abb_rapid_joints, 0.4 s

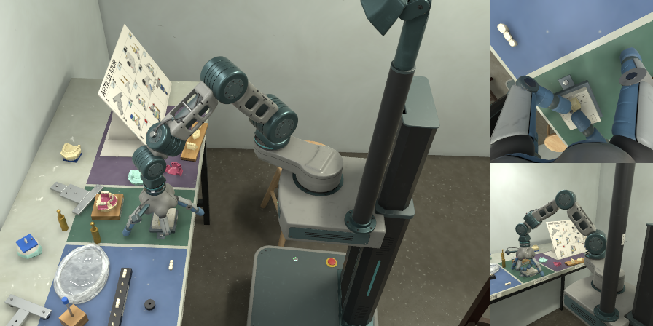R joints 24 -64 32 101 -1 50 107, 508 186 19, -5 -3 -100, 40 -92 1, 8, tips 0 -13 128, 111 0 148, 0 14 128, -112 0 147. Torso joints 584. Base. Camera 191 1115 1221, 6 -71 -70, -99 -10 2
MoveAbsJ [23.7,-63.6,32.0,100.9,-0.9,50.2,106.8], vmax, fine, tool0;
g_MoveTo 7.8;
Set_thumb [0.0,-13.3,127.9];
Set_index [110.9,0.0,147.9];
Set_middle [0.0,13.5,127.8];
Set_ring [-112.1,0.0,147.5];
Set_torso [584.0];
Set_base [0.0,0.0,0.0];

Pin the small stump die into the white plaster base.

MoveAbsJ [23.6,-63.5,32.2,101.0,-0.9,49.9,106.8], vmax, fine, tool0;
g_MoveTo 5.5;
Set_thumb [0.0,-12.3,127.8];
Set_index [111.0,0.0,147.8];
Set_middle [0.0,12.5,127.8];
Set_ring [-111.9,0.0,147.7];
Set_base [-0.2,0.0,0.0];
